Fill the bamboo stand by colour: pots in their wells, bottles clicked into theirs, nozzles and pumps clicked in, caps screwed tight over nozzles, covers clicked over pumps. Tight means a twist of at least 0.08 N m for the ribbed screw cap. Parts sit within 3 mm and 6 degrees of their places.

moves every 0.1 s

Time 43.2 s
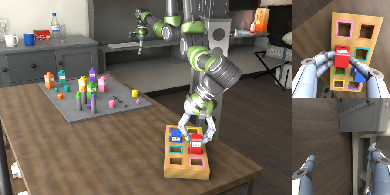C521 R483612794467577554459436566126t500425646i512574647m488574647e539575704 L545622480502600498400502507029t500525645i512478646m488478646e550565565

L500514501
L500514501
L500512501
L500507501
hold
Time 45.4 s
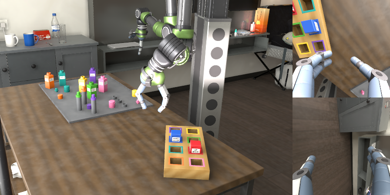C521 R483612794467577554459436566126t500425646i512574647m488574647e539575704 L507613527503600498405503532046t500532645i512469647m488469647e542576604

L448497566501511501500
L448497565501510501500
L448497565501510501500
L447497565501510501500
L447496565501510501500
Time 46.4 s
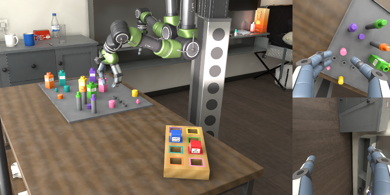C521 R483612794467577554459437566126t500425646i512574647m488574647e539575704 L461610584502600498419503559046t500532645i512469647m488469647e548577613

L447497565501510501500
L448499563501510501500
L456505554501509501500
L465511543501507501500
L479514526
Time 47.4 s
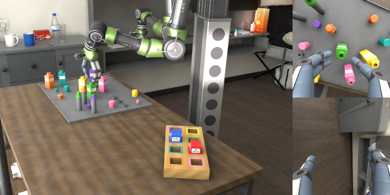C521 R483612794467577554459437566126t500425646i512574647m488574647e539575704 L437615613501600498430502571046t500532645i512469647m488469647e533576610

hold
hold
hold
L501499499
L502499499
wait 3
L501506499500501500500
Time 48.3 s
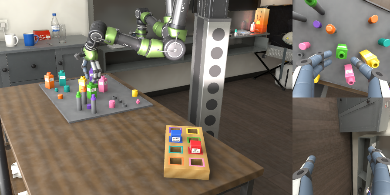C521 R483612794467577554459437566126t500425646i512574647m488574647e539575704 L437615612501600498430502571046t500532645i512469647m488469647e533576610

L501513499
L501520499
L501522500
L501520500
L502515500
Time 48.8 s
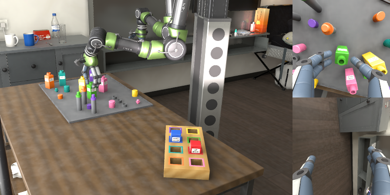C521 R483612794467577554459437566126t500425646i512574647m488574647e539575704 L437622612502600498430502572046t500532645i512469647m488469647e534576610

L501508500
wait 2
L501499500
hold
Lt500497500i500504500m500504500
Lt500496500i500505500m500505500
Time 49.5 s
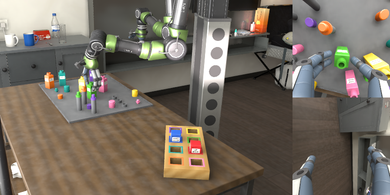C521 R483612794467577554459437566126t500425646i512574647m488574647e539575704 L437624612501600498430502572045t500532645i512470647m488470647e534576610

Lt500496500i500505500m500505500
Lt500496500i500505500m500505500
Lt500496500i500505500m500505500
Lt500496500i500505500m500505500
Lt500496500i500505500m500505500
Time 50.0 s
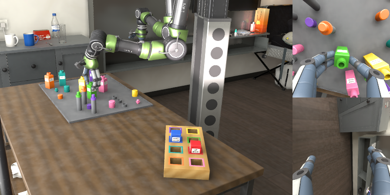C521 R483612794467577554459437566126t500425646i512574647m488574647e539575704 L437624612501600498430502572031t500526645i512477647m488477647e534576610

Lt500499500i500501500m500501500
Lt500495499i500504499m500504499
Lt500491497i500507497m500507497
L501498500t500489496i500508497m500508497
L503487498t500489497i500509498m500509498
L507475494500499500500m500509498
L519467480500496500500
L533468464500493500500
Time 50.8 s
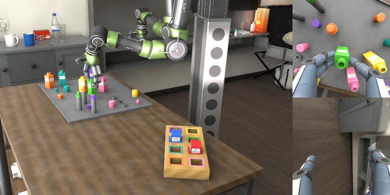C521 R483612794467577554459437566126t500425646i512574647m488574647e539575704 L439618610501600498429502571029t500524645i512478647m488478647e536576610

L546476451500491500500
L553486445500490500500
L555493443500490499500
L555495442500490499500
L555496442499490499500
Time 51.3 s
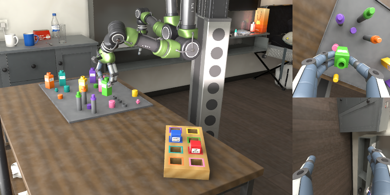C521 R483612794467577554459437566126t500425646i512574647m488574647e539575704 L461611587501600499420501560029t500524645i512478647m488478647e550576613

L555496442499489499500
L555496442499489499500
L555496442499490499500
L555496441499490499500
L555496441499490499500
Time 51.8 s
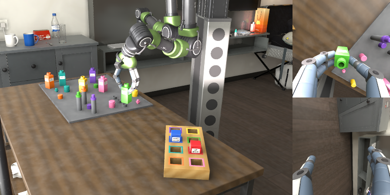C521 R483612794467577554459437566126t500425646i512574647m488574647e539575704 L485609562502600499411502546029t500524645i512478647m488478647e551576620

L555496441499490499500
L555496441500490499500
L556496441499489500500
L556496441497489500500
L556496442494489501500
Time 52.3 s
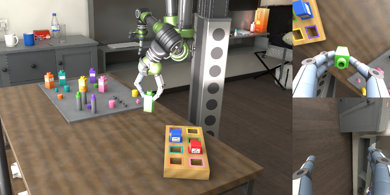C521 R483612794467577554459437566126t500425646i512574647m488574647e539575704 L509607536501600499405501531029t500524645i512478647m488478647e544577612

L555495442492490501500
L555495442493490500500
L555496441494490499500
L555499442498490499500
L553503444501490499500
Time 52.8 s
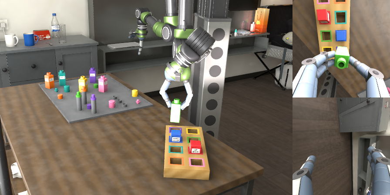C521 R483612794467577554459437566126t500425646i512574647m488574647e539575704 L533606511501600491401502516029t500524645i512478647m488478647e545575595

L543513454505491499500
L531521467508493499500
L517523482507496499500
L507517492
L502509498
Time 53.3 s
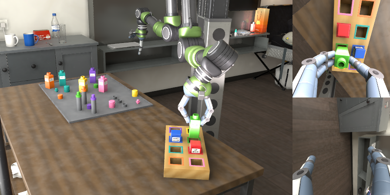C521 R483612794466577554459436566126t500425646i512574647m488574647e539575704 L546614497502600500400502507029t500524645i512478647m488478647e549571580

L500503501
L500500501
hold
hold
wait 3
L500499502
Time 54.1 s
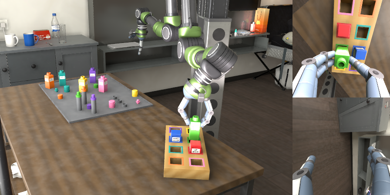C521 R483612794467577554459436566126t500425646i512574647m488574647e539575704 L546615497502600500400502507029t500524645i512478647m488478647e549571580

hold
hold
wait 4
L501501501500500499500
L501502501
L501504502501499499500
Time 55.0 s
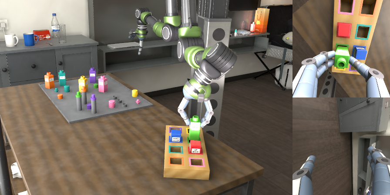C521 R483612794467577554459436566126t500425646i512574647m488574647e539575704 L546615497503600500400503507029t500524645i512478647m488478647e549571580

L501505501
L501506501
L501507501
L500510501
L500513501
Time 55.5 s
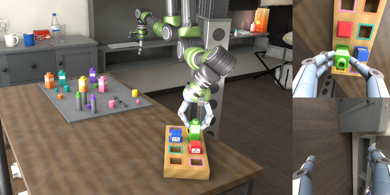C521 R483612794467577554459436566126t500425646i512574647m488574647e539575704 L546618498504600501400504506029t500524645i512478647m488478647e548572581

L500514501
L501512501
L501508501
hold
hold
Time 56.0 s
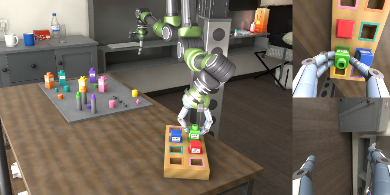C521 R483612794467577554459436566126t500425646i512574647m488574647e539575704 L546623498504600501400504506029t500524645i512478647m488478647e548572581

hold
L500502501t500483494i500515494m500514495
L500504501t500474489i500522491m500521492
L500508502
L500512503m500521492
L500516504m500522492
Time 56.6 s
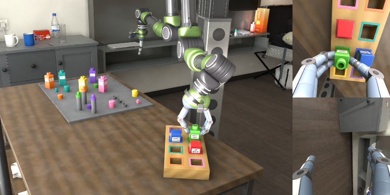C521 R483612794467577554459437566126t500425646i512574647m488574647e539575704 L546624498504600500400504506027t500523644i512479646m488479646e548572581

L500519505
L500520505
L500519505
L500514504
L500506502
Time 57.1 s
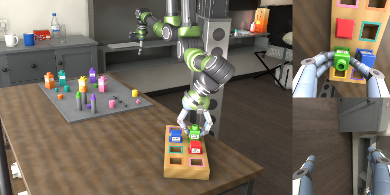C521 R483613795467577554459437566126t500425646i512574647m488574647e539575704 L546625498504600499400504506027t500523644i512479645m488479646e548572582

L500502501
L500500501501500500500
L500500501
L500500501
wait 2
Lt500480493i500517495m500517494
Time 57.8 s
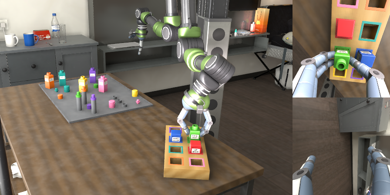C521 R483612794467577554459436566126t500425646i512574647m488574647e539575704 L546624498504600500400504506028t500524644i512478646m488478646e548572581

L500500500t500486496i500512497m500512496
Lt500490498i500509498m500509498
L500499500t500492499i500507499m500507499
L500497500t500494499i500505499m500505499
L500496500t500495499i500504499m500505499
L501496500t500496499i500504499m500504499
L501495500t500497500
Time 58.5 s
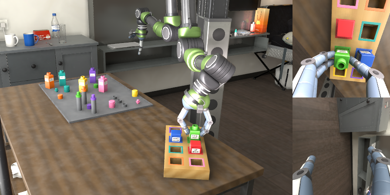C521 R483612794467577554459436566126t500425646i512574647m488574647e539575704 L546624498504600501400504506030t500525645i512478647m488477647e548572581

Li500503500m500503499
Lt500497499
Lt500497499i500502499m500502499
L500498501i500502499
Lt500498499
Lt500498500m500502500
L500498501t500499500i500501500m500501500
L500497501t500501500i500499500m500499500
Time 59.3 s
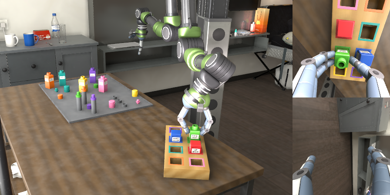C521 R483612794467577554459436566126t500425646i512574647m488574647e539575704 L546623497504600500400504506032t500526646i512477647m488477647e548572581

L500497501t500502500i500498500m500498500
L500494501t500504500i500496500m500496500
L500484501t500505500i500495500m500495500
L498472503i500493500m500493500
L487460514497502500500i500495500
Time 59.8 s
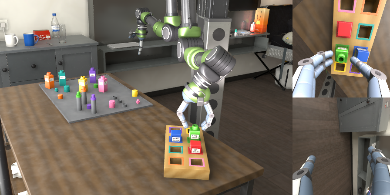C521 R483612794467577554459436566126t500425646i512574647m488574647e539575704 L545616498504600500400504506044t500531646i512470647m488470647e548572581

L473457527494503500500
L458467542495504501500
L448482551499505501500
L443494556504505500500m500500499
L443500557506505500500
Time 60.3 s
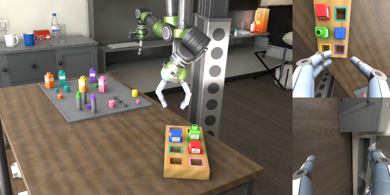C521 R483612794467577554459437566126t500425646i512574647m488574647e539575704 L525606517504600497401504513046t500532646i512469647m488469647e544576596

L444502558505505500500
L445502559502505501500
L445502560501505501500
L447501562500505501500
L448502563501505501500
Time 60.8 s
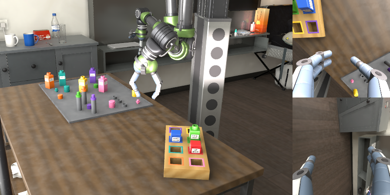C521 R483612794467577554459437566126t500425646i512574647m488574647e539575704 L501607543504600499402504521046t500532646i512469647m488468646e545577614

L450502564501505501500
L451502565501505501500
L454502566500505501500
L456502568500505502500
L457502569500505502500
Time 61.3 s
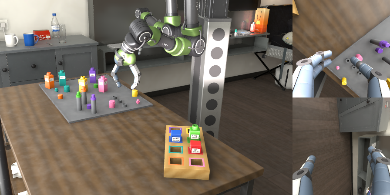C521 R483612794467577554459437566126t500425646i512574647m488574647e539575704 L480607572504600499404504528046t500532646i512469647m488468646e556575622

L459502571501505502500
L460502571501505501500
L462502572501505501500
L463502573501504501500
L465502574501505501500
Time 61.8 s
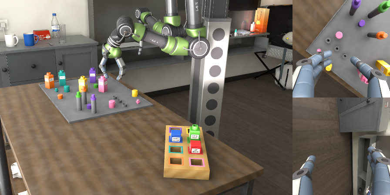C521 R483612794467577554459437566126t500425646i512574647m488574647e539575704 L463608603503600498406504535046t500532646i512469647m488468646e560575615

L466502575501505501500
L467502575501505501500
L469504572501504501500
L474510562501504501500
L480515548501503501500
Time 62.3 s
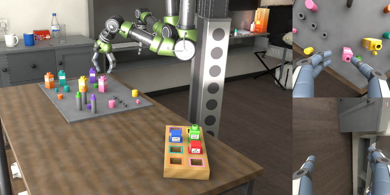C521 R483612794467577554459437566126t500425646i512574647m488574647e539575704 L450610633503600498409503541046t500532646i512469647m488468646e547577610

L488517530
L494514515
L498508505
hold
L501501500
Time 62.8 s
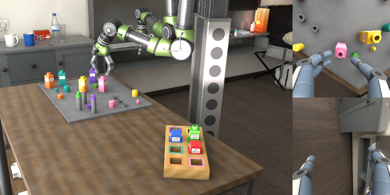C521 R483612794467577554459437566126t500425646i512574647m488574647e539575704 L447615639502600499409502542046t500532646i512469647m488468646e544577611

L501500500500501500500
hold
hold
L501501498500501500500
L502503496500502500500
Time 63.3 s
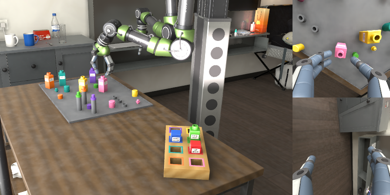C521 R483612794467577554459437566126t500425646i512574647m488574647e539575704 L447615639502600499410503543046t500532646i512469647m488468646e544577611

L502506495500503500500
L502508496500503501500
L501513497
L501517499500501500500
L501519499
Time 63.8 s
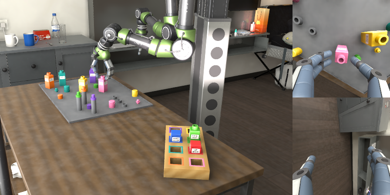C521 R483612794467577554459437566126t500425646i512574647m488574647e539575704 L447621637502600499411502546046t500532646i512469647m488468646e545577610

L501516500
L501511500
hold
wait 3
L501499499
Lt500495500i500506500m500504501
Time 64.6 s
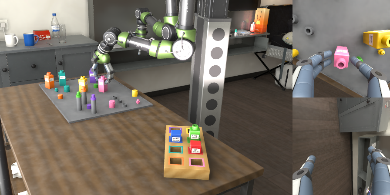C521 R483612794467577554459437566126t500425646i512574647m488574647e539575704 L447625637502600499411503546046t500532646i512469647m488468646e545577610

hold
Lt500495500i500506500m500505500
Lt500495500i500506500m500506500
Lt500495500i500506500m500506500
Lt500495500i500506500m500506500
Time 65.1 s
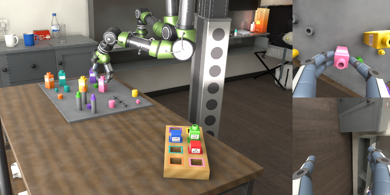C521 R483612794467577554459437566126t500425646i512574647m488574647e539575704 L447624637502600499411503546032t500525646i512477647m488476647e545577610

Lt500500499i500501500m500506500
Lt500495498i500504498m500503498
Lt500491497i500507497m500505498
Lt500487496i500509497m500507497
L502492499m500508498
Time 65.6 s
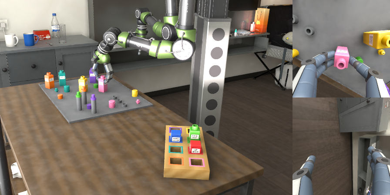C521 R483612794467577554459437566126t500425646i512574647m488574647e539575704 L447625637502600499411503546029t500524645i512478647m488477646e545577610

L503480496
L508470484500499500500i500509498
L516467465500498500500
L524473446500496500500
L529482434500496500500
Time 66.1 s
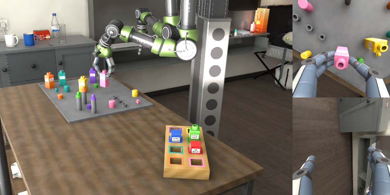C521 R483612794467577554459437566126t500425646i512574647m488574647e539575704 L452614627502600499410502544029t500523645i512478647m488477647e550576610

L532490429500495500500
L533495427500495500500
L533496427499495500500
L533497427499496500500
L534497428499496499500
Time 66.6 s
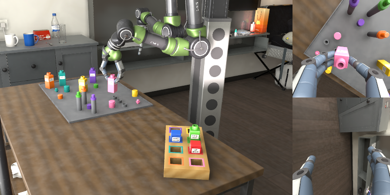C521 R483612794466577554459437566126t500425646i512574647m488574647e539575704 L466611596501600500407501538029t500523645i512478647m488477647e560575616

L535497428499495499500
L535497428499495499500
L535496428499495500500
L536497428499496500500
L537496428499496499500
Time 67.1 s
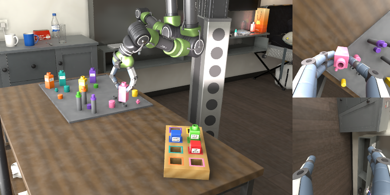C521 R483612794467577554459437566126t500425646i512574647m488574647e539575704 L481609565501600500405501531029t500523645i512478647m488477647e553576621

L538497428499496499500
L538496428499495499500
L539496429500495499500
L540496430500495499500
L541496430500495499500
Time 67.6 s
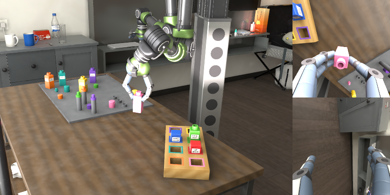C521 R483612794467577554459437566126t500425646i512574647m488574647e539575704 L497608534502600500403502524029t500523645i512478647m488477647e542577607

L541496431499495500500
L542496431499496500500
L542496432499496499500
L543495433499496499500i500510497
L543495434499495499500
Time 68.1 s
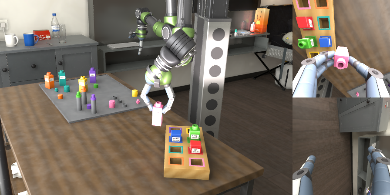C521 R483612794466577554459437566126t500425646i512574647m488574647e539575704 L516606504502600500402502518029t500523645i512478647m488477647e541573583

L544495434499495500500
L544495434499495500500
L544497435499495500500
L544500436499496499500
L538508445499496499500
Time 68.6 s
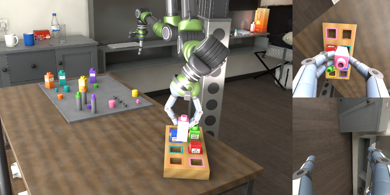C521 R483612794466577554459436566126t500425646i512574647m488574647e539575704 L535606474502600500401502510028t500523645i512478647m488477647e547560558

L529517458499497499500
L518523475499497500500
L509520488
L504513496
L501506500
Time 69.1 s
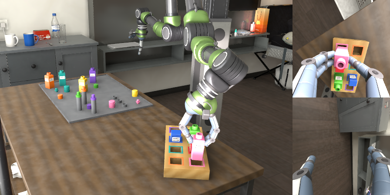C521 R483612794466577554459436566126t500425646i512574647m488574647e539575705 L543614462502600500400502507029t500523645i512478647m488477647e551551547

hold
Lt500490498
hold
hold
hold
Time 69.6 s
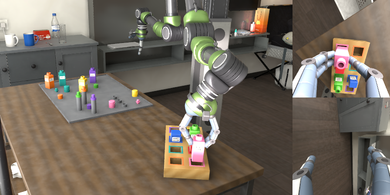C521 R483612794467577554459436566126t500425646i512574647m488574647e539575704 L543614462502600500400502507029t500524645i512478647m488477647e551552547

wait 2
L500501502
L500504502500499499500
L500506502
L500506501
L500506501
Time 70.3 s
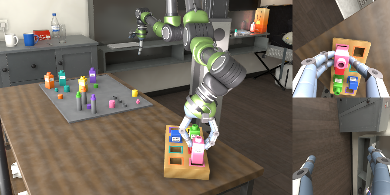C521 R483612794467577554459436566126t500425646i512574647m488574647e539575704 L543616462503600500400503506029t500524646i512478647m488477647e550552547

L500506501
L501510501
L501513501
L501513501
L500511501
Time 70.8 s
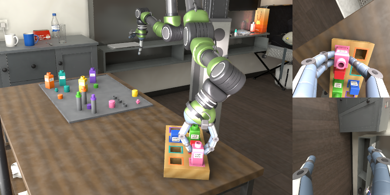C521 R483612794467577554459436566126t500425646i512574647m488574647e539575704 L543621462503600500400503506029t500524646i512478647m488477647e550551547

L500507501
hold
hold
hold
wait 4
L501503502t500482494i500515495m500514496
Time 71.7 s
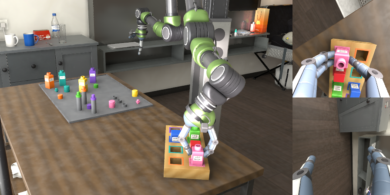C521 R483612794467577554459436566126t500425646i512574647m488574647e539575704 L543623462503600500400503506029t500524645i512478647m488477647e550551546

L501505502t500474488i500522491m500521492
L501509503t500473488i500523491
L500513504m500522492
L500517506
L500521507t500474488m500521492
